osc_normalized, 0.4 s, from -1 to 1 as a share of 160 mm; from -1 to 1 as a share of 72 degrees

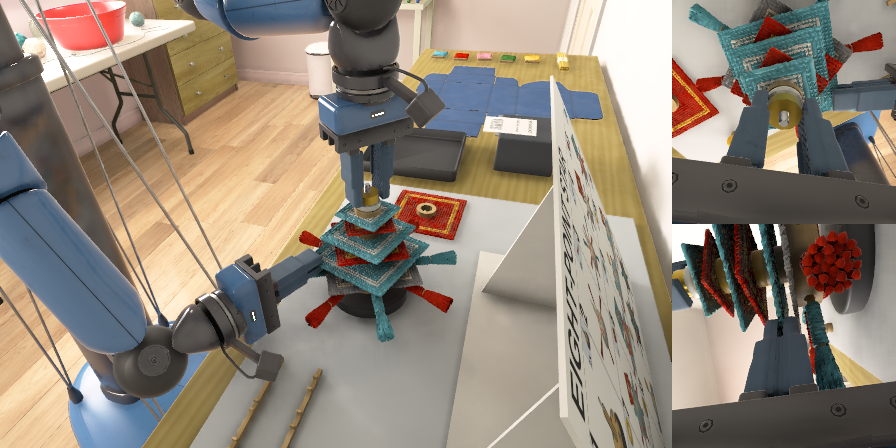R 469 -93 79, 49 87 0, 0 0 -100, 3. L 540 -52 179, 0 0 -100, -71 -70 0, 27. Base. Camera 664 -502 473, -28 75 -59, 95 31 -6

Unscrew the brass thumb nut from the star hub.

[0.000, 0.000, 0.000, 0.000, 0.000, 0.000, 0.99, -0.001, 0.003, -0.002, 0.000, -0.001, 0.054, 0.20, 0.000, 0.000, 0.000]
